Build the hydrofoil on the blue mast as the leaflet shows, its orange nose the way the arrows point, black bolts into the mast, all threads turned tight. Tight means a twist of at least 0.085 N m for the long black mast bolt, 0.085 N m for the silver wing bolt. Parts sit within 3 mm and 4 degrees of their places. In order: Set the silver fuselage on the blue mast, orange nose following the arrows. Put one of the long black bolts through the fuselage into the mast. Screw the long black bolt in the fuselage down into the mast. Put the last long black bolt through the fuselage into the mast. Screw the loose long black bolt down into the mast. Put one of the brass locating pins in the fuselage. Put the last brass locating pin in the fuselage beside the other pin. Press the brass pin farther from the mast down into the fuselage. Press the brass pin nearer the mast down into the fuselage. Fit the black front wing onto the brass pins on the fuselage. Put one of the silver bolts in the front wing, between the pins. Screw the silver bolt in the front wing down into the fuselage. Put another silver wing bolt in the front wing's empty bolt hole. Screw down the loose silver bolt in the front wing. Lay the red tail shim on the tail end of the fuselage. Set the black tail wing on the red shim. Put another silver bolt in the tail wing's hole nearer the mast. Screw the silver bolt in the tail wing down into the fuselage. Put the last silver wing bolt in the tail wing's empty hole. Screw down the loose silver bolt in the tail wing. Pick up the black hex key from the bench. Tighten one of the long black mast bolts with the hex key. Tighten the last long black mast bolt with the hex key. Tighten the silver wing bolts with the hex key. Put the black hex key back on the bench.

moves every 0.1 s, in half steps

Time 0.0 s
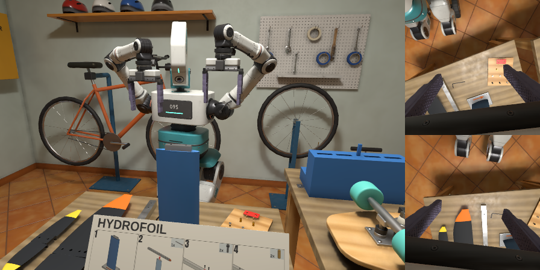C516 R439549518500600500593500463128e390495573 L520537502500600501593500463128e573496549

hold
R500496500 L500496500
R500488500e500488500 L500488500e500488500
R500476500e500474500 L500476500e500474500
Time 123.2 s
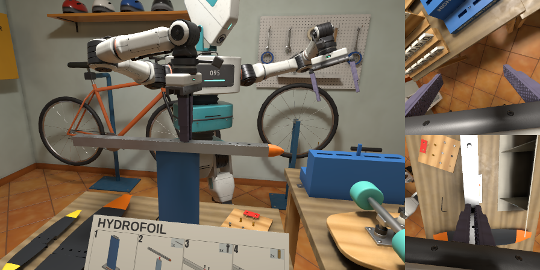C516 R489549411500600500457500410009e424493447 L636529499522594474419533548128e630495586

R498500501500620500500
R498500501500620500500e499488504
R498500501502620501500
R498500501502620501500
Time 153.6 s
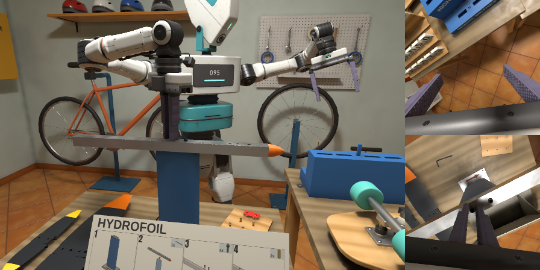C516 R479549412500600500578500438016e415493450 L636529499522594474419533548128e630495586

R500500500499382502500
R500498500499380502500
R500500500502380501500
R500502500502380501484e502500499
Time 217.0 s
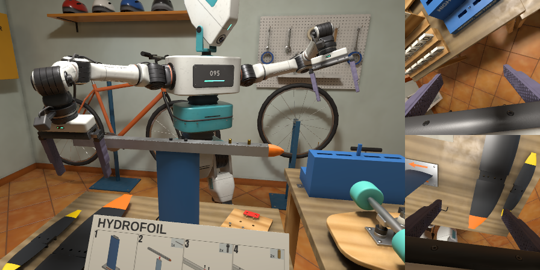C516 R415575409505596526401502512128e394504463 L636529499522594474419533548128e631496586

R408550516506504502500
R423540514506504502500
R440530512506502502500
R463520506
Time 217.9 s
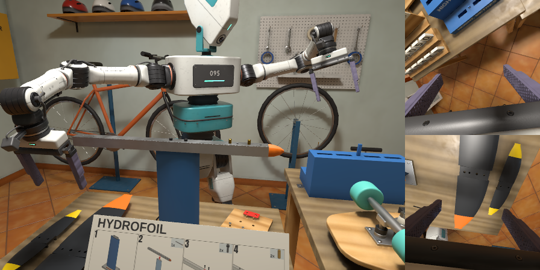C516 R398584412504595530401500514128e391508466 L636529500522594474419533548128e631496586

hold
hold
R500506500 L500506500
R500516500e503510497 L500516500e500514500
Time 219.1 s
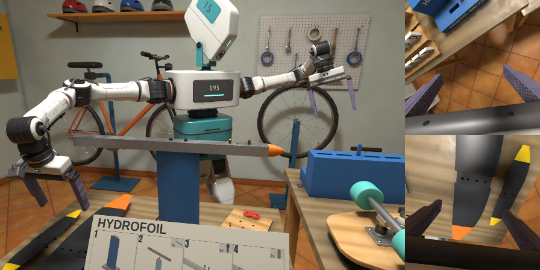C516 R398603412505595530401500515128e391525465 L636548499522594474419533548128e631514586

R500542500e500544500 L500542500e500542500
R500542500e500544500 L500544500e500542500
R500544500e501542498 L500544500e500542500
R500544500e501542498 L500544500e500542500
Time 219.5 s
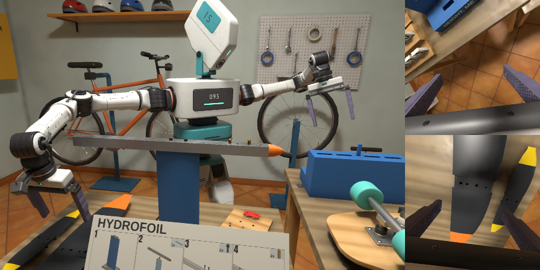C516 R398612412505595530401500515128e391534465 L636557499522594474419533548128e631523586

R500540500e500542500 L500540500e500542500
R500542500e500544500 L500542500e500544500
R500544500e500544500 L500544500e500546500
R500544500e501546498 L500546500e500546500
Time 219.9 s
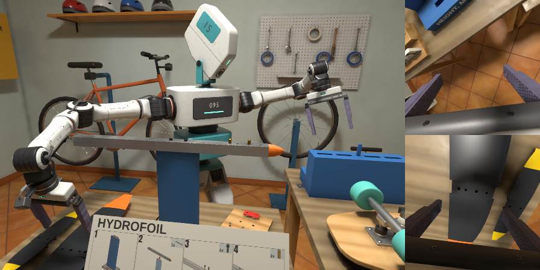C516 R398622412505595530401500515128e391544465 L636567499522594474419533548128e631533586

R500544500e501546498 L500546500e500546500
R500544500e500546500 L500544500e500544500
R500544500e500544500 L500542500e500544500
R500540500e500544500 L500538500e501542498
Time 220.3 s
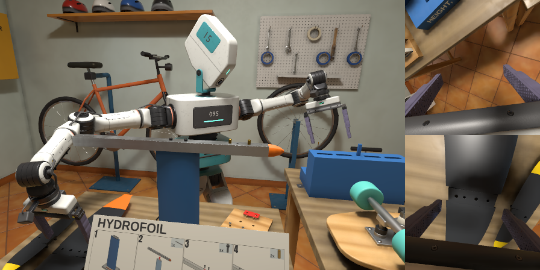C516 R398631412505595530401500515128e391554465 L636577499522594474419533548128e631542586

R500532500e500540500 L500532500e501538498
R500520500e500528500 L500520500e499526498
R500510500e501512498 L500508500
R500502500e501502498 L500502500
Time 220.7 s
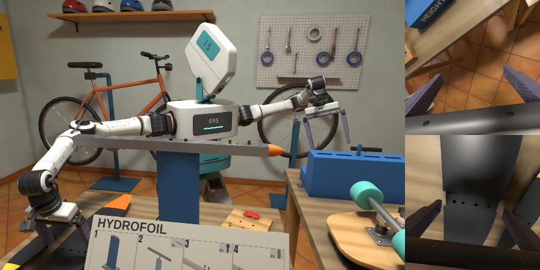C516 R398636412505595530401500515128e391560466 L636581499522594474419533548128e630548586

hold
hold
hold
R505512505
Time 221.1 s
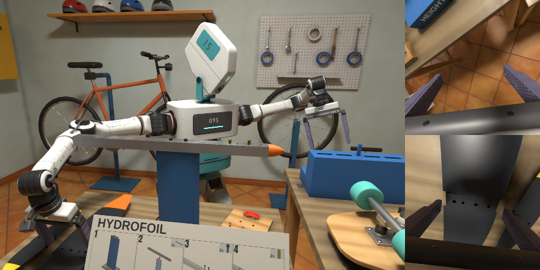C516 R398636412505595530401500515128e391560466 L636581499522594474419533548128e630548586

R507524510
R504530509
R501528504
R500520500
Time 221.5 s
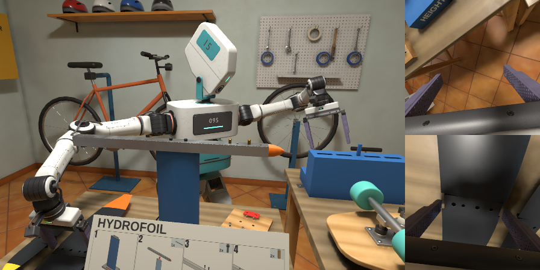C516 R399642414505595530401500515128e391561466 L636581499522594474419533548128e630548586

R501512498
R500506500
hold
hold
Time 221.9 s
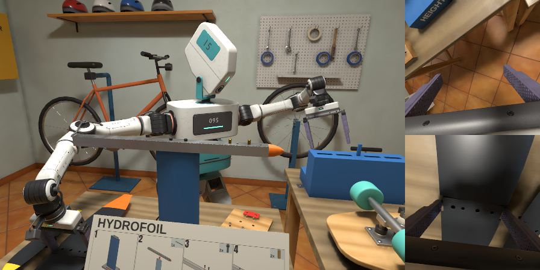C516 R399643414505595530401500515128e391561466 L636581499522594474419533548128e630548586

R501500498500500500460
R501500498502500501460
R500500500502500501460
hold
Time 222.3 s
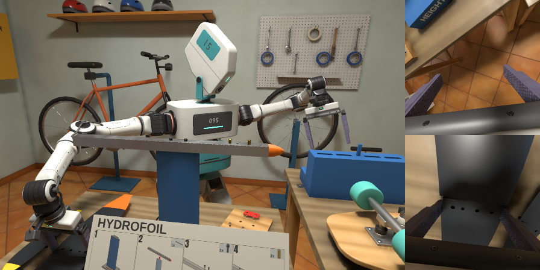C516 R399643413504595531401500515120e391561465 L636581499522594474419533548128e630548586

R500500500500500500490
R500500500500500500490
R500500500500500500490
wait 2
R499498502 L500498500
R499490502e497490503 L500490500e501492498
R500478500e499478502 L500478500e500480500
R502464499e500468500 L500470500e500470500
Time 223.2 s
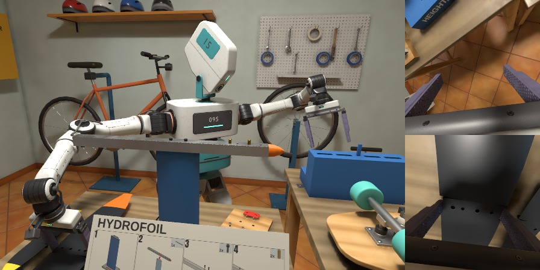C516 R399642414504595531401500515120e391559466 L636579499522594474419533548128e630546586

R502454499e499464502 L500462500e501464498
R501442498e498458501 L501454502e501458498
R500442500e499454502 L501450502e501454498
R500448500e500452500 L500452500e500454500
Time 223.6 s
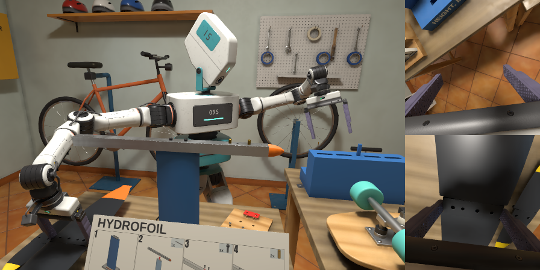C516 R399631413504595531401500515120e391550466 L636569499522594474419533548128e631537585

R500454500e500454500 L500458500e500456500
R500450500e500454500 L500458500e500456500
R502450501e500454500 L501458502e500456500
R502452501e500454500 L501456502e499456502
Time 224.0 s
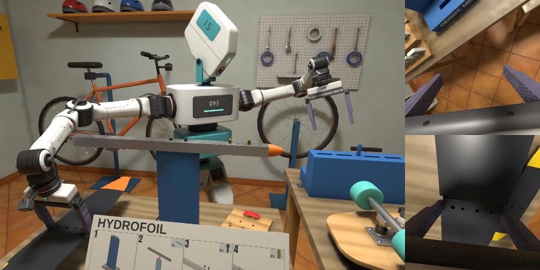C516 R399621413505595531401500515120e391540466 L636559499522594474419533548128e631527585

R500454500e500456500 L502456501e500456500
R500452500e500456500 L500456500e500456500
R500452500e500454500 L500458500e500456500
R500452500e500454500 L499460502e499458502
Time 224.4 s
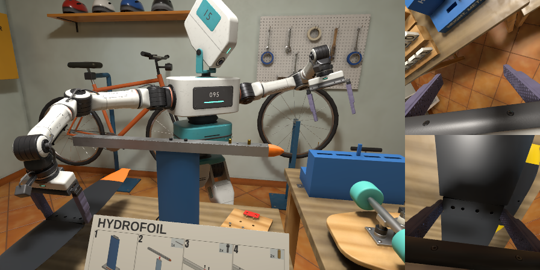C516 R399612413504595531401500515120e391531466 L636549499522594474419533548128e631517585

R500454500e500458500 L501460502e500460500
R502454501e500458500 L502460501e500460500
R500454500e500458500 L502458501e500458500
R501452498e500456500 L500456500e500456500
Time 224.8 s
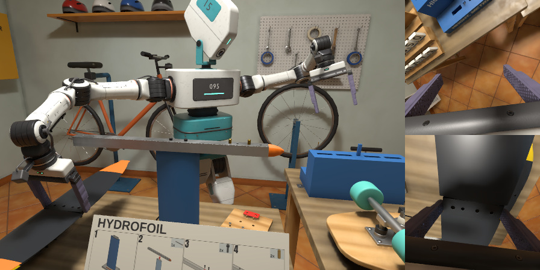C516 R399603413505595531401500515120e391522466 L636540499522594474419533548128e631508585

R500452500e500454500 L500458500e500456500
R502452501e500454500 L499458502e500456500
R502456501e500454500 L501462502e499458502
R500464500e502458499 L502470501e501462504
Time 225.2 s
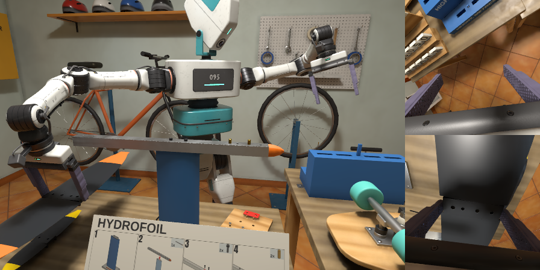C516 R399593413504595531401500515120e391512466 L636531499522594474419533548128e631499585

R500474500e502472499 L500480500e500472500
Re502486501 L500490500
hold
hold
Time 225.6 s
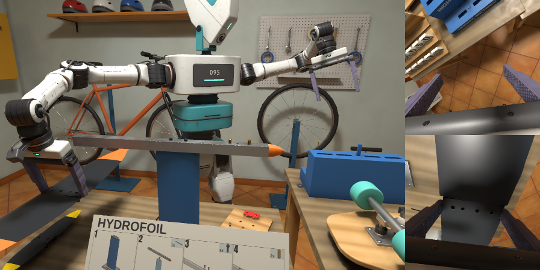C516 R399591413505595531401500515120e391508465 L636529499522594474419533548128e631495586

hold
R503484490500490500500
R505476483500480500500
R508468473500470500500
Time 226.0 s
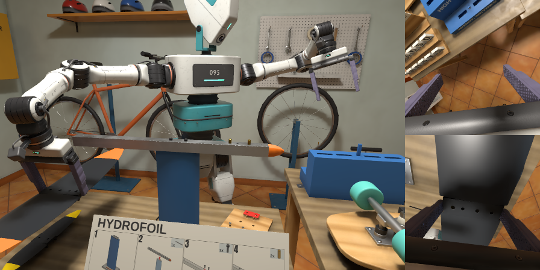C516 R400589411502595531400500507120e393508464 L636529499522594474419533548128e631495586

R507464469500466500500
R507462467500464500500
R507462467500462500500
R511462468500462500500
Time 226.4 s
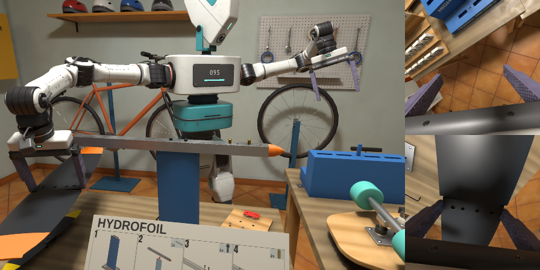C516 R401582404494595531402500479120e400505458 L636529499522594474419533548128e631495586

R513462468500464500500
R512462470500464500500
R514460471500464500500
R517460469499464502500
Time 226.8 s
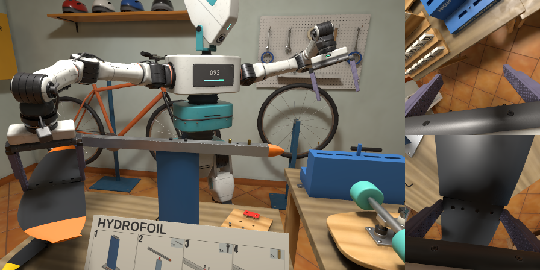C516 R404575398485595528412501452120e406503453 L636529499522594474419533548128e631495586

R521460470500464500500
R522460473500464500500
R525460476498464499500
R529458477498464499500
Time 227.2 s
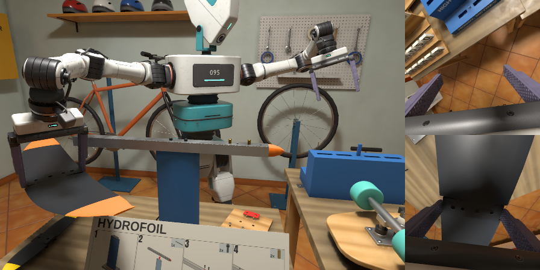C516 R408567391478595522430500429120e411499451 L636529499522594474419533548128e631495586

R535458479500464500500
R538458482500464500500
R544458485500464500500
R547456488500464500500
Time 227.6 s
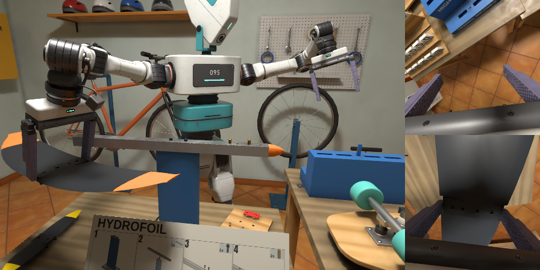C516 R416559387473595515452500412120e414496450 L636529499522594474419533548128e631495586

R555456488500464500500e521472498
R558456491500464500500
R562456494500464500500
R565458499500464500500
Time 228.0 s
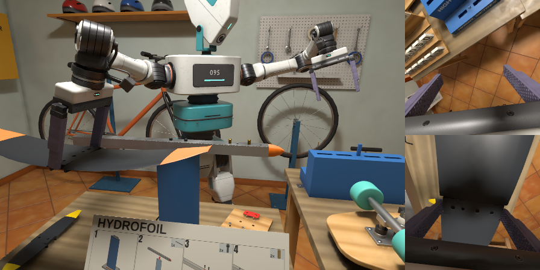C516 R428551385470595507479500402120e418490449 L636529499522594474419533548128e631495585

R570462501500462500500
R572464503500462500500
R575464506500464500500
R576466511500464500500
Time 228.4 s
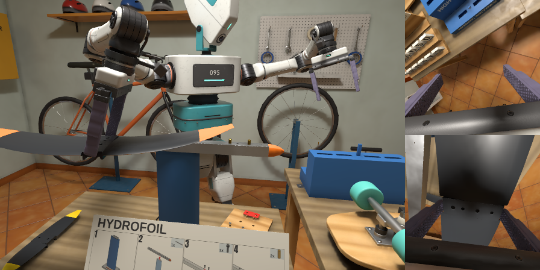C516 R444544386469595498508500400120e422487449 L636529499522594474419533548128e631495585

R577470513500462500500
R577476515500462500500
R576478517500464500500
R576482519500464500500e523482500
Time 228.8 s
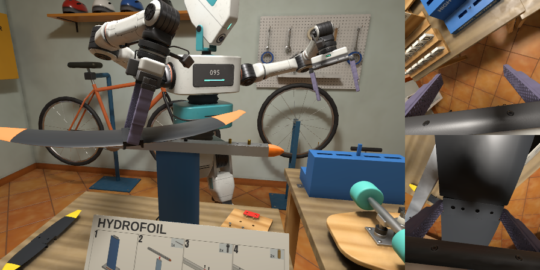C516 R461539388471595489536500407120e427484449 L636529499522594474419533548128e631495585

R575486521500464500500e523482500
R575490523500464500500e523488500
R574494525500462500500e523492498
R574496525500462500500e523492498
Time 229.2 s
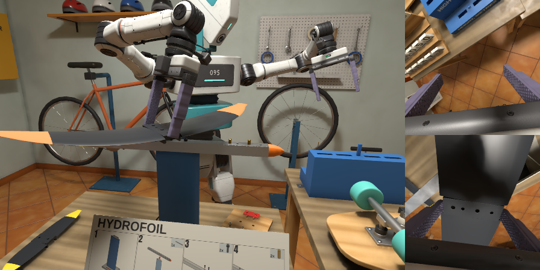C516 R477538393475595481562500421120e432481448 L636529499522594474419533548128e631496586

R574496527500464500500e523492498
R574500527500464500500e526494497
R574500527500462500500e528496497
R574500527500462500500e530496498
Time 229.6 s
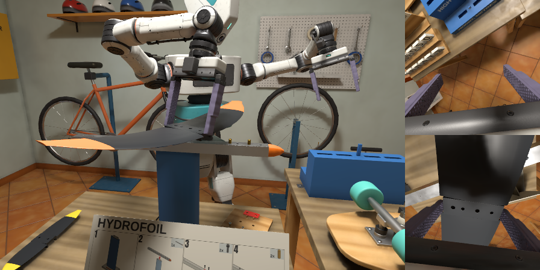C516 R493539399482595475582500442120e437480448 L636529499522594474419533548128e631495586

R573500529500464500500e530496498
R575498529500464500500e534496499
R574498527500464500500e535496500
R570498524500466500500e534498499
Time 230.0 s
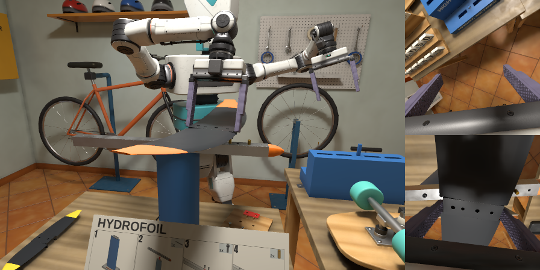C516 R509539404490595471595500468120e445479447 L636529499522594474419533548128e631495586

R562496522500470500500e531498500
R545494517500478500500e522498502
R526494509500488500500e514498502
R510494503498496499500e504498501
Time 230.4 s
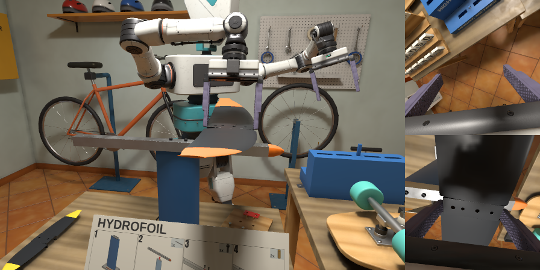C516 R519539408495595470599501485120e450479447 L636529499522594474419533548128e631495586

R501494502498498499500e498498501
R499494502e498498501
Re500498500
hold
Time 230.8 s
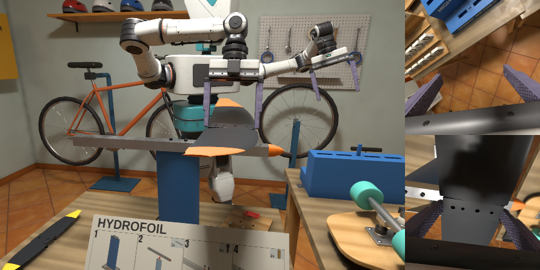C516 R520539408495595469599500486120e450479447 L636529499522594474419533548128e631495586

R502496501
R511498497
R525500492
R537504487
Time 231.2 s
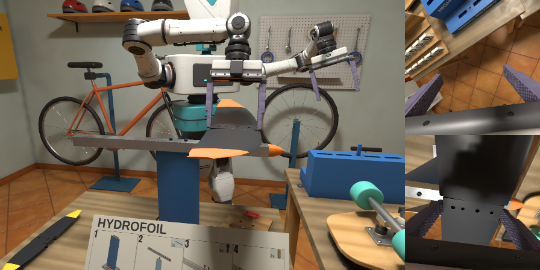C516 R522540407495595470599500485120e453480447 L636529499522594474419533548128e631495586

R541506487498498499500
R532510490
R516510496
R504506499
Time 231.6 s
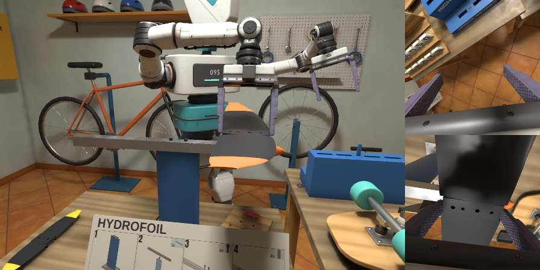C516 R529543405496595469599500486120e460482447 L636529499522594474419533548128e631495586

R500502500
hold
hold
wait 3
R499492502
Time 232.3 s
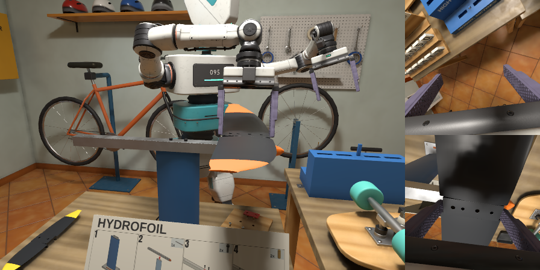C516 R529544404496595469599500486120e460482447 L636529499522594474419533548128e631495586

hold
hold
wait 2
R500500500
R500504500
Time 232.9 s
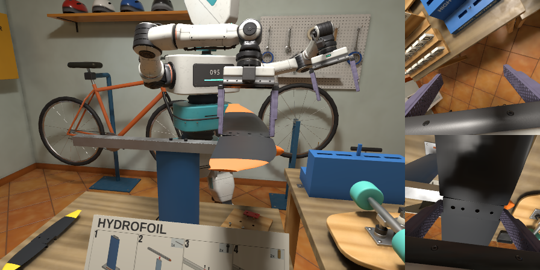C516 R529544404496595469599500486120e460482447 L636529499522594474419533548128e631495586

R498506501500502500500
R499506502
R499506502
R499512502
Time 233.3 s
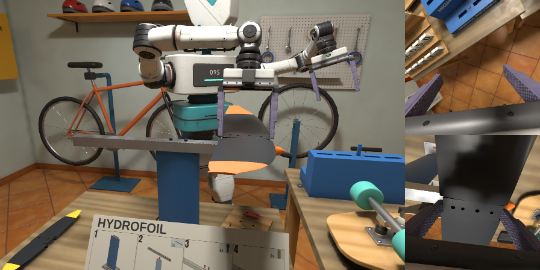C516 R529545404496595469599500486120e460483446 L636528499522594474419533548128e631495586

R499516502502500501500
R499512502
R499502502
R499506502
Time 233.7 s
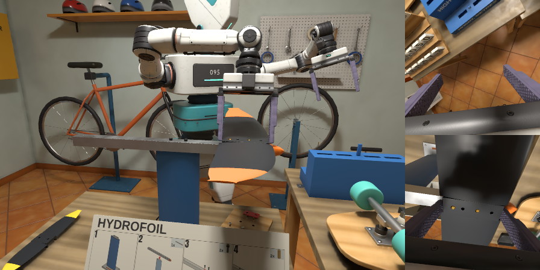C516 R529548404496595469599500486120e460484446 L636529499522594474419533548128e631495586

hold
hold
R500496500500500500500
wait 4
R499496502
hold
hold
R500500500500500500510
hold
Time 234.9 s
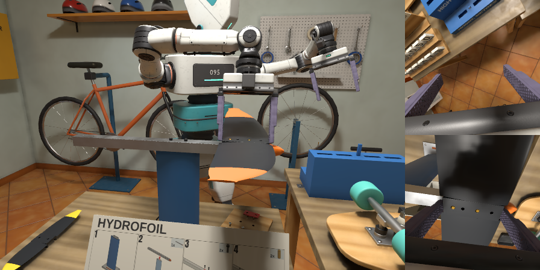C516 R529548404496595469599500486120e459484446 L636529499522594474419533548128e631495586

hold
hold
hold
hold
R499498502
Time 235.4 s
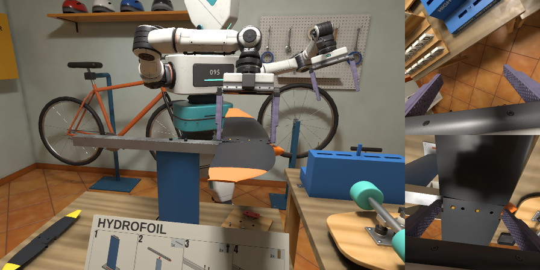C516 R529548404496595469599500486128e460484446 L636529499522594474419533548128e631495586

R499492502502500501500
R498480501502500501460
R495460505501504498460
R482446514500510494460
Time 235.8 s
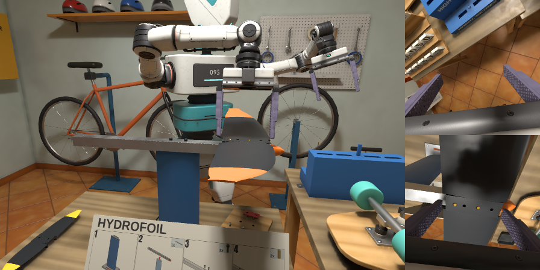C516 R528543405496595470599500485114e459482447 L636529499522594474419533548128e631495586

R452450537499526481460
R428468559498542470460
R412496569500552463460
R411522573503554459473
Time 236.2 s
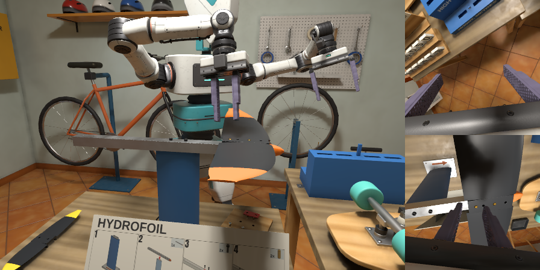C516 R515536416506594468589480459033e436480448 L636529499522594474419533548128e631495586

R418548571507552458500e359540527
R428570565509550459500e372554533
R444594553511544461500e391568534
R464610540512536466500e412572532
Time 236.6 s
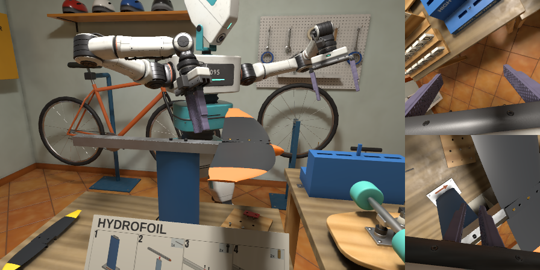C516 R499550429524591467559459430026e408491455 L636528499522594474419533548128e631495586

R486618527511528470500e442568523
R501620517510524472500e469562514
R515622506509522475500e487550501
R525620501508524477500
